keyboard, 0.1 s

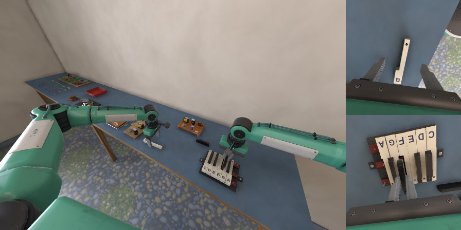R 277 534 337, 0 100 1, -86 0 52, 11. L -117 562 477, 0 100 -1, -43 -1 -90, 80. Base. Camera 623, 0 61 79, 100 0 0

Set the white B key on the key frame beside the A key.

R> a1 f5 s1 x11 L> f6 x40
